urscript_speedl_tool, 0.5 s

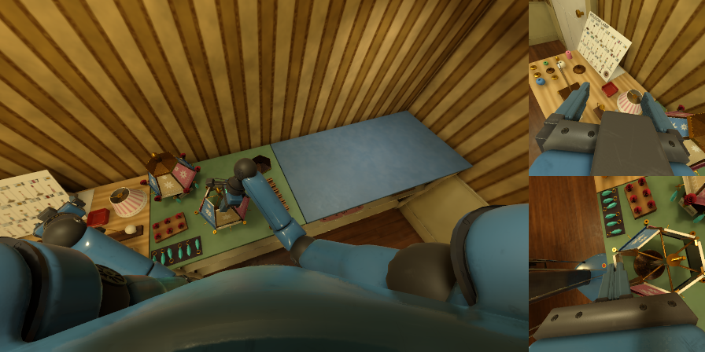R -161 657 266, -45 86 -24, -31 10 94, 3. L -666 548 207, -78 46 42, 47 -1 88, 94. Base. Camera 934, 0 84 54, 100 0 0

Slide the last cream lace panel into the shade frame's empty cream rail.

speedl(in_tool([0.000, 0.004, 0.015, 0.00, -0.01, -0.01]), a=5) # right
rq_move(255) # right
speedl(in_tool([0.000, 0.000, 0.000, 0.00, 0.00, 0.00]), a=5) # left
rq_move(0) # left
set_base([0.000, 0.000, 0.000])
